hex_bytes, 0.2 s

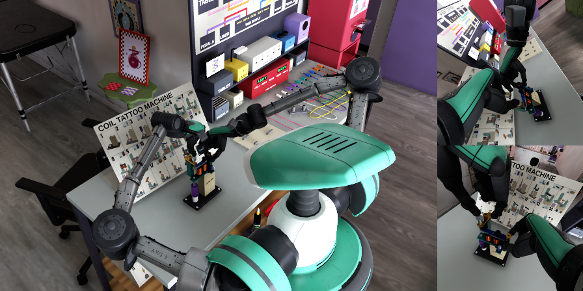R -29 890 992, -30 90 -31, -77 -4 64, 2, tips 15 35 124, 17 60 126, 7 45 63, -10 43 56, -22 42 51. L -70 819 946, 4 100 8, -49 9 -87, 10, tips 15 -29 124, 15 -64 125, 6 -43 74, -10 -40 67, -22 -39 60. Base. Camera 1950, 0 65 76, 100 0 0

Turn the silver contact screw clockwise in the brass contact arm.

800800800800800800FFF8008008008008008008008008008008008008008008007DB8127F57F47F88C7E53800800800800800800800800800800800800800800800800800800
